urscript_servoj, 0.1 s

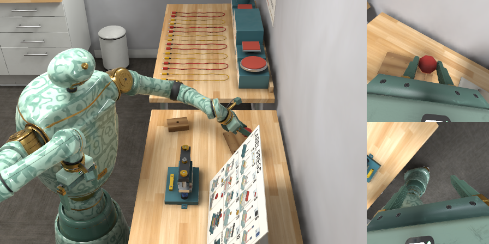R joints 126 64 -85 124 -115 137 -167, 359 -277 1143, 0 0 -100, 0 -100 0, 110. L joints 37 56 -25 106 55 -111 -74, 548 494 945, 48 53 -70, 74 -67 0, 44. Torso joints 300. Base. Camera 1171 -887 2147, -45 65 -61, 84 55 -3
servoj([2.1910, 1.1225, -1.4811, 2.1607, -2.0000, 2.3848, -2.9213]) # right
rq_move(0) # right
servoj([0.6540, 0.9756, -0.4368, 1.8499, 0.9576, -1.9291, -1.2960]) # left
rq_move(152) # left
set_torso([0.300])
set_base([0.000, 0.000, 0.0000])

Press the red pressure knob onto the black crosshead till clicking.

servoj([0.6912, 0.8866, -0.4290, 2.0131, 1.1359, -2.3131, -1.0514]) # left
rq_move(175) # left
set_base([0.000, 0.000, 0.0003])
